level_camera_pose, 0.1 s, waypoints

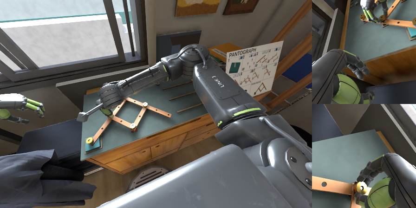R -236 444 290, -1 100 0, -76 0 65, 18, tips 15 28 124, 24 61 125, 6 62 125, -10 43 56, -22 42 51. L -504 368 224, 0 100 0, -75 0 -66, 33, tips 15 -23 124, 23 -71 126, 6 -70 125, -10 -40 66, -21 -39 59. Base. Head -21 51. Camera 502, 0 78 63, 100 0 0
R441611323499600500424500565018t500500500i500500500m500500500r500500500l500500500 L374592306500600500425500434033t500500500i500500500m500500500r500500500l500500500 B500500500 E500500

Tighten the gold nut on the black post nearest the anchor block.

R441611322500600500435500576004t500511497i499495498m500492496l501499500 L374592306500600501424500435032m500499500r500499500l501500499 E501500
